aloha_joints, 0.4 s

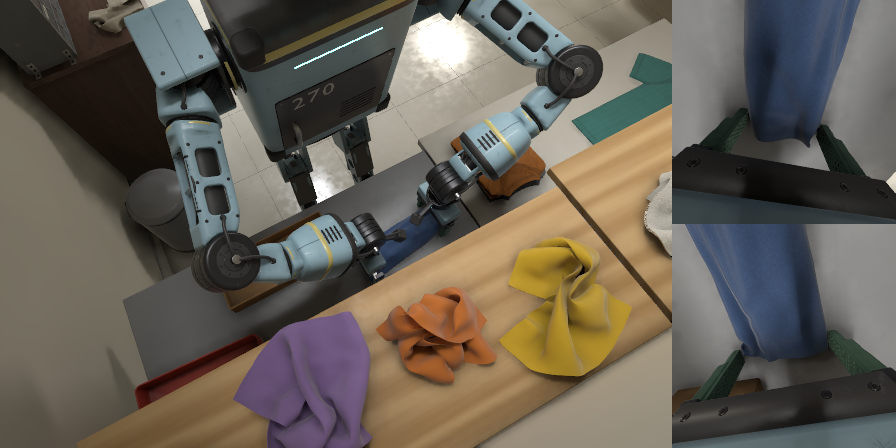R joints 86 20 -119 101 66 -61 0, 347 -76 12, 0 0 -100, 100 3 0, 110. L joints 85 32 -118 110 60 -62 1, 327 142 12, 0 0 -100, -100 -3 0, 90. Torso joints 499. Base. Camera 610 -234 1045, -35 13 -93, 47 88 -6
[1.477, 0.553, -2.067, 1.915, 1.048, -1.083, 0.021, 0.82, 1.507, 0.343, -2.073, 1.762, 1.153, -1.067, -0.005, 1.00, 0.499, 0.000, 0.000, 0.000]

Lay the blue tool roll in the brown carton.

[1.477, 0.553, -2.067, 1.913, 1.046, -1.081, 0.020, 0.78, 1.507, 0.342, -2.071, 1.751, 1.159, -1.064, -0.016, 0.95, 0.499, 0.000, 0.000, 0.000]
